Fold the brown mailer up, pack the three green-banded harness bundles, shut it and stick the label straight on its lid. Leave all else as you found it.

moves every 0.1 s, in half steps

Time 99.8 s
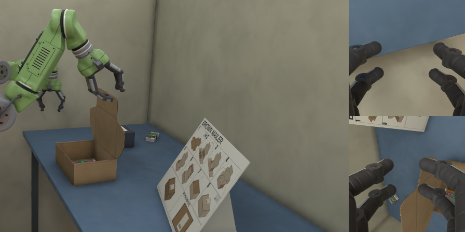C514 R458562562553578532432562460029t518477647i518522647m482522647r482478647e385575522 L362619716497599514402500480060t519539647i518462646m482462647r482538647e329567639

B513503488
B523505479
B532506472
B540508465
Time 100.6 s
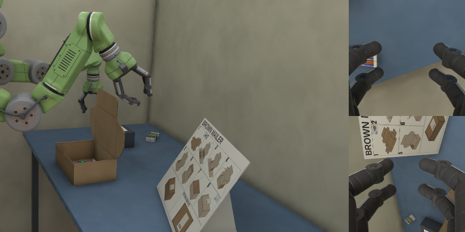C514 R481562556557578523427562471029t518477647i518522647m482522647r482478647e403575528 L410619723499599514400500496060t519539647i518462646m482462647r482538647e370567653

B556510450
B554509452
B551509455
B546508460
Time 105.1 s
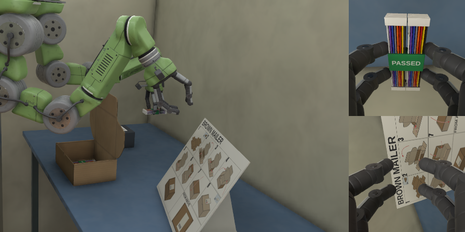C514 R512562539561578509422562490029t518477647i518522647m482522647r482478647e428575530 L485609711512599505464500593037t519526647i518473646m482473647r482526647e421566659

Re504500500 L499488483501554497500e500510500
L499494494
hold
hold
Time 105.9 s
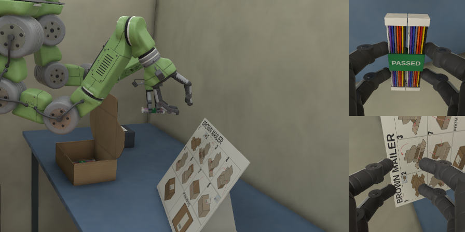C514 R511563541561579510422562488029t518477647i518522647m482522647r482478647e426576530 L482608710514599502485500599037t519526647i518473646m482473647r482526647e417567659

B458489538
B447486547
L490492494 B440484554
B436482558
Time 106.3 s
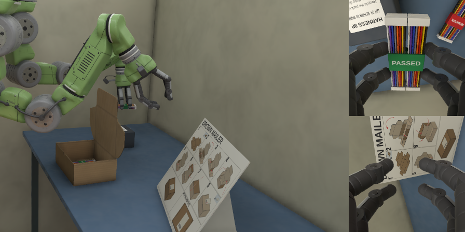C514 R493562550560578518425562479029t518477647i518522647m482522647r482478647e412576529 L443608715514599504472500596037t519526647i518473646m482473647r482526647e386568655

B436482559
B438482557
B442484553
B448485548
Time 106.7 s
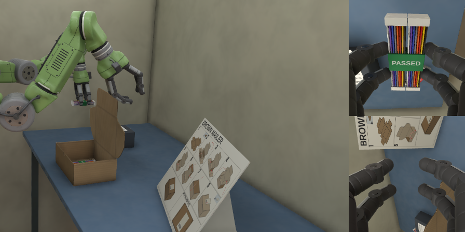C514 R472562559556578527429562467029t518477647i518522647m482522647r482478647e395576526 L395608713513599506457500590037t519526647i518473646m482473647r482526647e349568646

B458489539
B469492529
B481496517
hold
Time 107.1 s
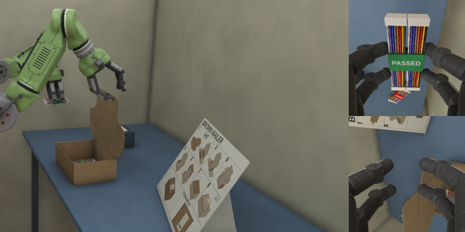C514 R459562562554578532432562461029t518477647i518522647m482522647r482478647e386576522 L370607709513599508449500586037t519526647i518473646m482473647r482526647e329568638

hold
hold
hold
hold
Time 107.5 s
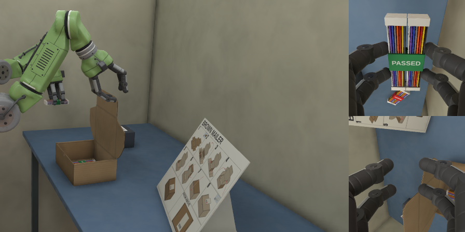C514 R461563563553579532432562460029t518477647i518522647m482522647r482478647e386576522 L371608710512599507449500586037t519526647i518473646m482473647r482526647e330568638

hold
hold
hold
hold
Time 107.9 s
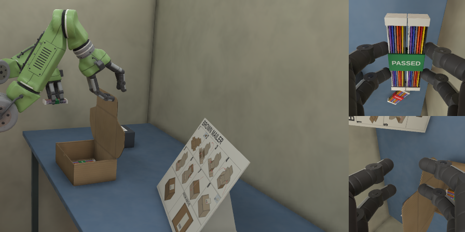C514 R459562562553578532432562461029t518477647i518522647m482522647r482478647e386576522 L369608709512599507449500586037t519526647i518473646m482473647r482526647e329568638

hold
L510498471
L523496441
L538496407
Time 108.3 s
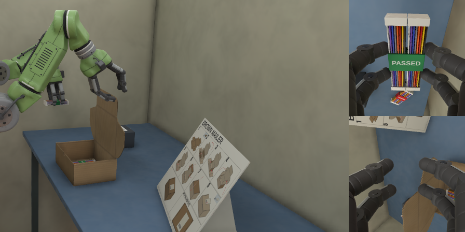C514 R460563563553578532432562460029t518477647i518522647m482522647r482478647e386576522 L371608706512599507449500586037t519526647i518473646m482473647r482526647e329569634

L549496388
L556498376
L557500373
L555500374
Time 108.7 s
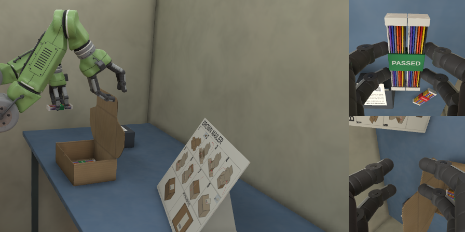C514 R460563562553578532432562461029t518477647i518522647m482522647r482478647e386576522 L383608681512599508449499586037t519526647i518473646m482473647r482526647e329571619

L555500374
L555500374
Re500498500 L555500374e504510458
L556504376
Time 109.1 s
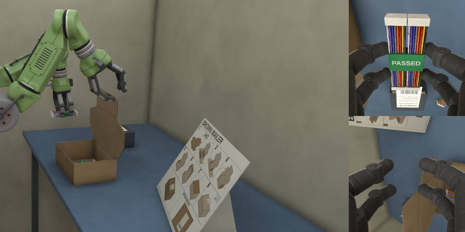C514 R460562562553578532432562461029t518477647i518522647m482522647r482478647e386576522 L395608655512599508449499586037t519526647i518473646m482473647r482526647e328572608

L560508379
L561514382
L562520384
L563528390497498499500
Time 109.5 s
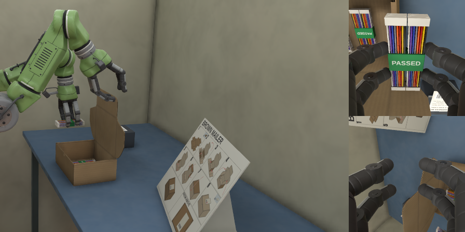C514 R460563562553578532432562461029t518477647i518522647m482522647r482478647e386575522 L408611631512599508449499586037t519526647i518473646m482473647r482526647e331573602

L563530395
L560532403
L555528414
L541522436
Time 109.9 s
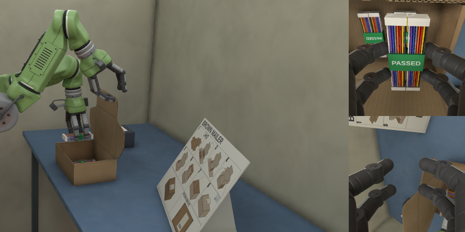C514 R460563562553578532432562461029t518477647i518522647m482522647r482478647e386575522 L420616614512599508448499585037t519526647i518473646m482473647r482526647e339573598

L526514457
L512506479
hold
hold
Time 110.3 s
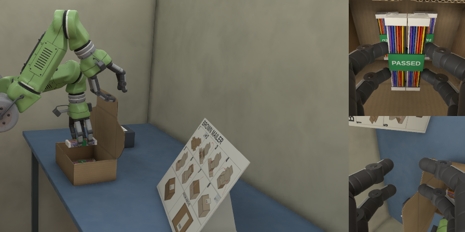C514 R460563562553578532432562461029t518477647i518522647m482522647r482478647e386575522 L425619606512599508448500585037t519526647i518473646m482473647r482526647e342573596

hold
hold
hold
L496498502
hold
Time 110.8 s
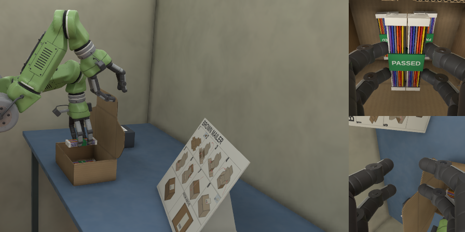C514 R460563562553578532432562461029t518477647i518522647m482522647r482478647e386575522 L425619606512599507448500585037t519526647i518473646m482473647r482526647e342573596

hold
hold
L509524505
L519550511i500521492m500520494
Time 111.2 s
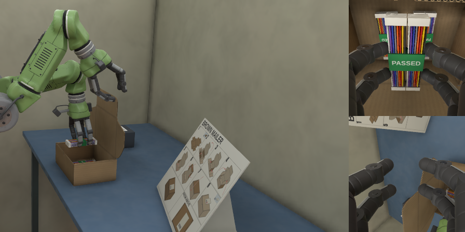C514 R460562562553578532432562461029t518477647i518522647m482522647r482478647e386575522 L425621607512599507448500585037t519526647i518473646m482473647r482526647e342574596

L522576514
L519586511500500500500
L508580507
L501560502t500489497i500516496m500515496r500485496
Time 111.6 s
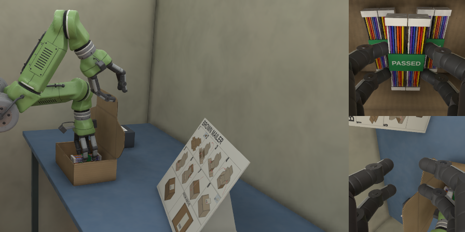C514 R460563562553578532432562461029t518477647i518522647m482522647r482478647e386575522 L429637609511599507448500585037t519526647i518473646m482473647r482526647e345579597

L497532499t500496499i500505499m500505499r500495499
L497510499t500501500i500499500m500499500r500501500
Lt500501500i500499500m500499500r500501500
Lt500502500i500499500m500499500r500502500
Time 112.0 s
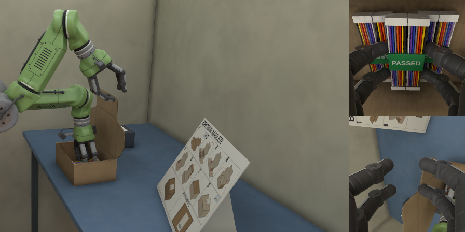C514 R460563562553578532432562461029t518477647i518522647m482522647r482478647e386575522 L429641609512599507448500585042t519528647i518470646m482471647r482528647e345580597

Lt500502500i500498500m500498500r500502500
Lt500505500i500495500m500495500r500505500
Lt500505500m500496500
Lt500503500i500498500m500498500
hold
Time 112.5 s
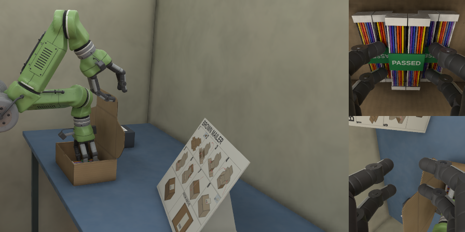C514 R460563562553578532432562461029t518477647i518522647m482522647r482478647e386575522 L429641609512599507448500585050t519533647i518467646m482467647r482532647e345580597

L498494501
L498470501
L498438501
L494402507502502499500
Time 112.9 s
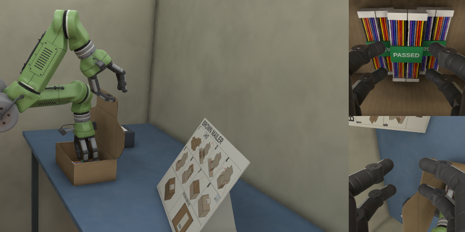C514 R460563562553578532432562461029t518477647i518522647m482522647r482478647e386575522 L429635609512599507448500585050t519533647i518467646m482467647r482533647e345578597

L488380517505508496500t500497500i500502501m500503500r500497500e495470503
L479370534517530485500t500491500i500508501m500509500r500491500
L469374550532554474500t500498500i500502500m500502500r500497500
L459384568541568474500t500494499i500510498m500510498r500490498
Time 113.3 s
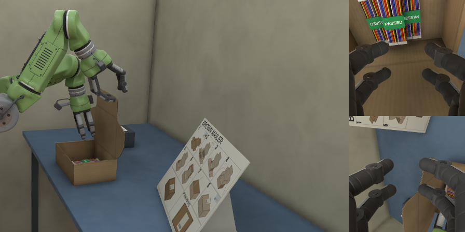C514 R460563562553578532432562461029t518477647i518522647m482522647r482478647e386575522 L426610616525596515466494594040t519527647i518471647m482472647r482528647e338575597

L454390580545572479500t500496500i500504500m500504500r500496500
L453396587549572486500i500505500m500505500r500496500
L453398589550570494500t500498500i500502500m500502500r500497500
L456398589549566501500t500492498i500511497m500511497r500488497
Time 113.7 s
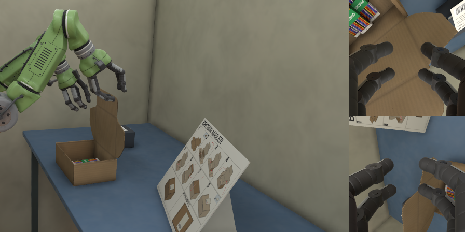C514 R460562562553578532432562461029t518477647i518522647m482522647r482478647e386575522 L417588633546585526513464593031t519523647i518476646m482477646r482523646e328579599

L457396587548564508500t500498499i500503499m500502499r500498499
L458400584548564513500t500501501i500499501m500498501r500502501
L460406579545562516500m500495502e525472539
L466424565539554517500e525472539
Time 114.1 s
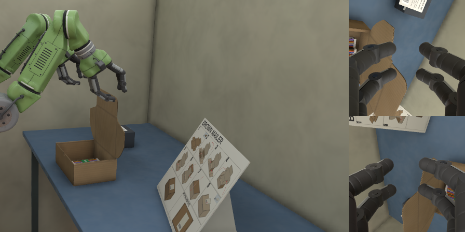C514 R460563562553578532432562461029t518477647i518522647m482522647r482478647e386575522 L409568650553579530553441562028t519522647i518479646m482479646r482521646e330574606

L474442548532544516500
L485468525520526508500r500501500
hold
hold
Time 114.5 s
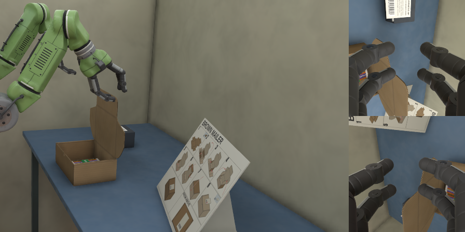C514 R460563563553578532432562461029t518477647i518522647m482522647r482478647e386575522 L406560656553579531568438540029t519523647i518478647m482478647r482522647e332571610

hold
hold
hold
hold
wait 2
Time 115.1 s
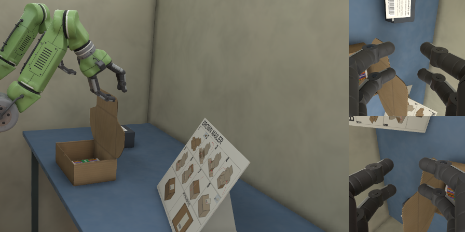C514 R460563562553578532432562461029t518477647i518522647m482522647r482478647e386575522 L406560656553579531568438540029t519523647i518478647m482478647r482523647e332571610

R508518512500496520500t500506500i500495500m500495500r500505500 L512520501483502510500t500494500i500505500m500505500r500495500
R519538526499492540500t500510497i500487496m500487496r500513496 L526544503466506521500t500490497i500513496m500513496r500487496
R531562543497490555500t500503500i500498500m500498500r500502500 L544570508454508529500t500497500i500502500m500502500r500498500
R536578554497488559500t500505498i500494498m500494498r500506498 L553586510451510532500t500495498i500506498m500506498r500494498
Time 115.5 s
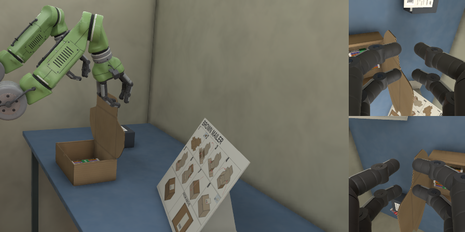C514 R463572569527591533420540455016t518484646i518515645m482515645r482485645e392567524 L412571657541591508577460550016t519516646i518485645m482485645r482516645e336563614

R535590559496488562500t500498501i500503502m500503502r500497502 L555598505447508534500t500502501i500497502m500497502r500503502
R526592559497490559500 L551600496451508532500e568468554
R509590556496492548500t500498501 L542596482459506526500e563488543
R493586550497494537500t500502500i500498500m500499500r500502500 L535590470470506521500t500498500i500502500m500502500r500498500e550504527
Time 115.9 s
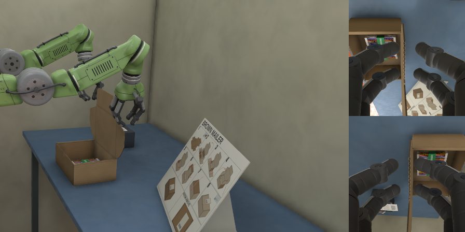C514 R467591581487595529414504449018t518483646i518517647m482517647r482483647e407557531 L422591655521595475585495553018t519517646i518483647m482483647r482517647e349556625

R481574540499496521500t500503499i500494498m500495498r500506498e520510524 L523576465484502512500t500497499i500505498m500505498r500495498
R481554529t500512495i500481492m500482492r500518492e500518513 L514556469t500488495i500518492m500518492r500482492e513518500
R486530513t500503500i500496500m500497500r500504500 L507528481499500498500t500497500i500504500m500503500r500496500
Rt500501501i500500502m500500502r500500502 Lt500499501m500500502
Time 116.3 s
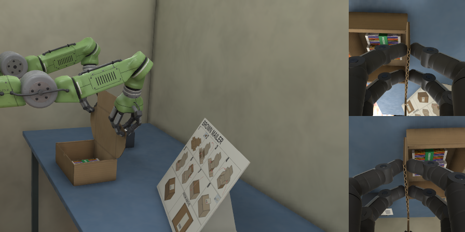C514 R464601586482594529415499448002t518489645i518508644m482509644r482491644e408559534 L425601650517594470585501552003t519511645i518492644m482491644r482509644e352558625

Rt500501500i500497500m500497500r500505499 Lt499500500i500501500m500502500r500497500
R501500502t500518491i500474485m500474486r500526485 Lt499483492i500524487m500525487r500475487
Rt500530481i500459469m500460470r500540469 Lt500471482i500539471m500539471r500461471
Rt500529481i500460468m500460469r500541468 L497498499t500471481i500539469m500540468r500460468
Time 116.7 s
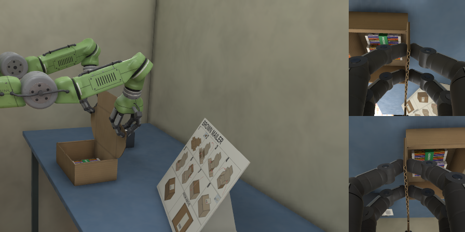C514 R464601587482594529415499448000t518493644i518505644m482506644r482494644e408560534 L426602650517594470585501552000t518507644i518495643m482494644r482506644e352559625

Li500538471m500539469
Re503498501 Le506512504
R499498498499504503500r500539469 L500498500499496503500
R500498500496510506500 L500498500498490505500
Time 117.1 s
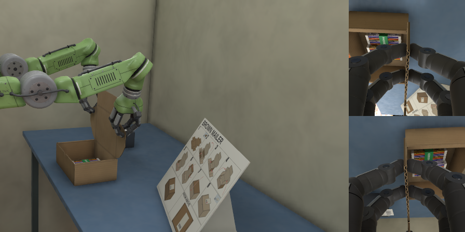C514 R464601586481594529414498449000t518493644i518505644m482506644r482494644e408559534 L426601650517594470584502554000t518507644i518495643m482494644r482506644e353560625

R496496497497524504500 L496496497498476505500
R486498493498538501500 L487498491499462503500
R473498491499558498500 L478498482501442502500
R465496492499574498500 L475496474503426501500
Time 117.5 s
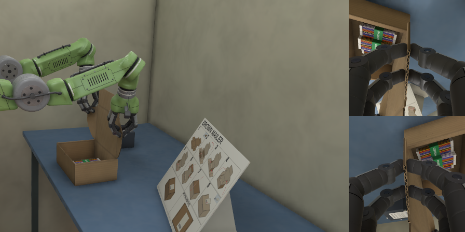C514 R463601586488594531404497472000t518493644i518505644m482506644r482494644e403562532 L424602649522594475568504573000t518507644i518495643m482494644r482506644e348562622

R460496495499588498500 L477496466504412498500
R458498500501596497500 L482498462503404496500
R458500509500600496500 L487500459503400496500
R459500517500600496500 L494502459503400496500
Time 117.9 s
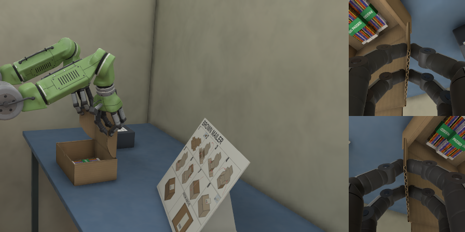C514 R455601585512594531407499537000t518493644i518505644m482506644r482494644e387568527 L421601642533594496509501600000t518507644i518495643m482494644r482506644e336569609

R465500523501600497500 L503502459502400499500
R470502525504598498500 L508502461501402497500
R473504522506584495500 L505502464503416492500
R468508513512564488500 L495508467505436482500
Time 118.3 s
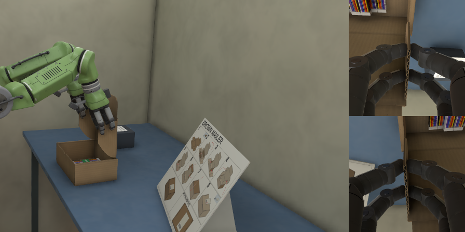C514 R449602590533593517455500589000t518493644i518505644m482506644r482494644e378569528 L422602634530593522441500581000t518507644i518495643m482494644r482506644e333569601

R457518494522538472500 L475520465513464467500
R447532477530514455500 L452532465526486452500
R439548465533498440500 L437548466536500441500
R442560461534492433500 L436560468541508436500
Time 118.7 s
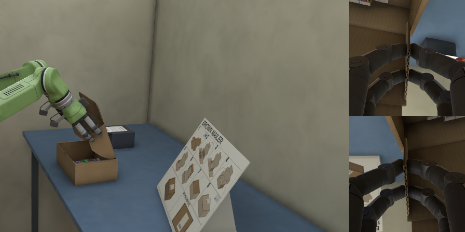C514 R439608586563572531463493593000t518493644i518505644m482506644r482494644e359581510 L413609628556571542434507575000t518507644i518495643m482494644r482506644e309580594

R454564464530488433500 L445564477545514441500
R468564469523484436500 L458564487544516448500
R478558477516484446500 L470558492539516461500r500462470
R486546485509486458500t500521487i500469479m500468479r500531479 L480548496531514472500
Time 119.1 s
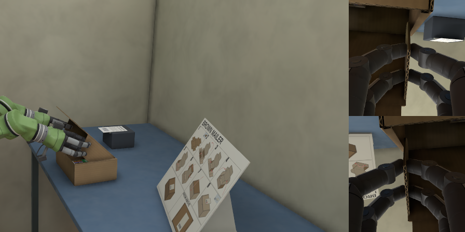C514 R434619580581536547451495587000t518493644i518505644m482506644r482494644e345589486 L406619625578536551445504583000t518507644i518495643m482494644r482506644e282589594

R493528490501488473500t500508496i500488494m500488494r500512494 L490530498519510484500
R499512494496492486500t500499500i500500501m500501500r500501500 L496514500508504494500
Rt500499500i500501500r500500499
R498500496t500501500i500500499 L500502500
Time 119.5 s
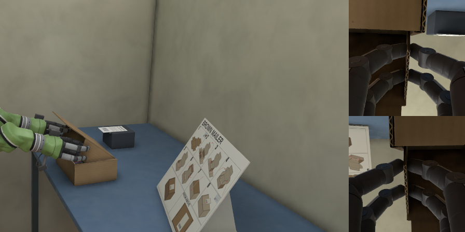C514 R433621579581529550447501585001t518491644i518507645m482508644r482491645e342591483 L405621625581529550447502585000t518507644i518495643m482494644r482506644e278591594

R484492490499500503500t500500499i500500499m500500499r500501499
R466480481498500505500t500497500i500503500m500503500r500498500
R440458467495494509500t500487501i500514501m500513501r500488501
R420438454493484512500t500484502i500516502m500515502r500483502 Le498514501
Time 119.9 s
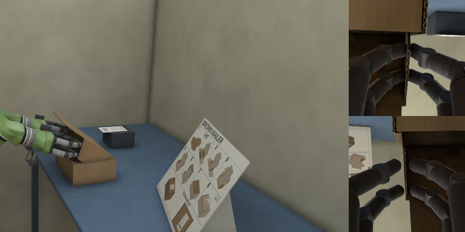C514 R424615574578534552445500583015t518483645i518514645m482515645r482485645e341586476 L405621625581530550447501585000t518507644i518495643m482494644r482506644e278591594

R413420453493476519500t500490502r500487502
R420412467491470524500i500506501m500506501r500494501
R439416507472458516500m500502501
R456426543446446499500
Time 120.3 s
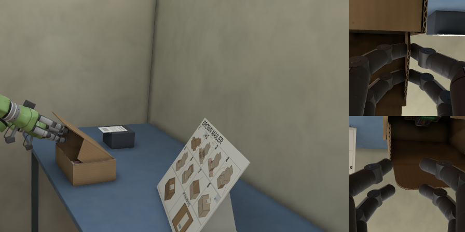C514 R409599571560551562426504568031t518476647i518523646m482524646r482476646e333581465 L405621625581529550447501585000t518507644i518495643m482494644r482506644e278592594

R468444564430438482500
R472460567425438472500
R475474565423440464500
R475480565423442459500
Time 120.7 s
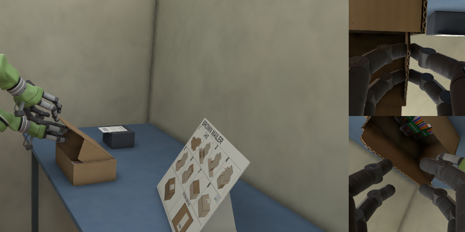C514 R403592583549570552414547518031t518476647i518523646m482524647r482476646e348584484 L405621625581530550447501585000t518507644i518495643m482494644r482506644e278592594

R476486562426446456500
R477490559430450456500
R482494546445462464500
R489496532464474475500
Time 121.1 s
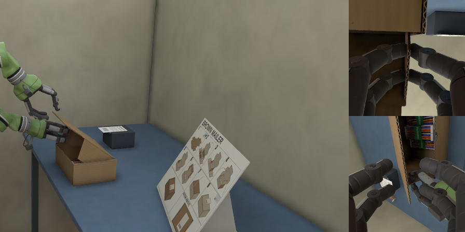C514 R399590593555575538431566471031t518476647i518523646m482524647r482476646e357583504 L405621625581530550447501585000t518507644i518495643m482494644r482506644e278592594

R496500515481486487500
hold
hold
hold
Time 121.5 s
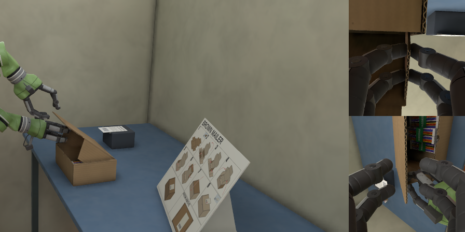C514 R399590595557574535437567461031t518476647i518523646m482524647r482476646e358583507 L405621625581530550447501585000t518507644i518495643m482494644r482506644e278592594

hold
hold
hold
R502500499
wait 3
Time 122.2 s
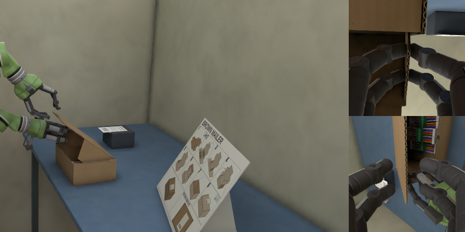C514 R399590595557574535437567461031t518476647i518523646m482524647r482476646e358583507 L405621625581530550447501585000t518507644i518495643m482494644r482506644e278592594

R509508505503502496500t500505500i500496500m500495500r500504500
R519518511504504494500
R527526516504504494500t500505500i500496500m500495500r500504500
R531530519504502494500t500505500i500496500m500495500r500504500
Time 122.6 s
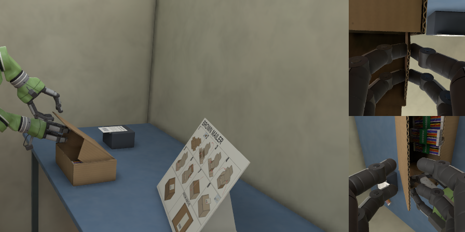C514 R402594597560572535438569464023t518481647i518520646m482519647r482480646e358585508 L405621625581530550447501585000t518507644i518495643m482494644r482506644e278592594

R529526515504500494500t500505500i500496500m500495500r500504500
R523520511t500505500i500496500m500495500r500504500
R512514507502500495500t500505500i500496500m500495500r500504500
R507508506502500495500t500505500i500496500m500495500r500504500
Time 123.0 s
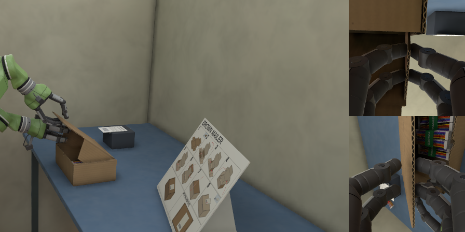C514 R407598600562569536440572465012t518487647i518515646m482514647r482484646e358587508 L405621625581530550447501585000t518507644i518495643m482494644r482506644e278592594

R503504501t500505500i500496500m500495500r500504500
R502500499502500499500t500505500i500496500m500499500r500505500 Lt501479487i499530480m499532479r499469479
Rt500505500i500496500r500505500 L498500501503502501500t500492497i500511495m500512495r500488495
Rt500504500i500496500r500505500 L498500501505504502500t500501500i500500501m500500501r500500501
